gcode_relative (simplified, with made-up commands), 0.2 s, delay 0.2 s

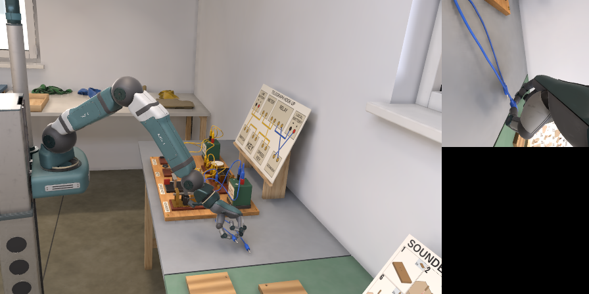R 559 -457 47, -1 -61 -80, 100 -5 2, 1, tips 18 35 106, 20 58 108, 6 45 63. Base. Camera 38 -1443 755, 39 86 -33, 92 -39 7

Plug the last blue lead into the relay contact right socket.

G91 G1 X-9.9 Y21.1 Z10.7 A0.3 B-0.4 C0.2 S0.0
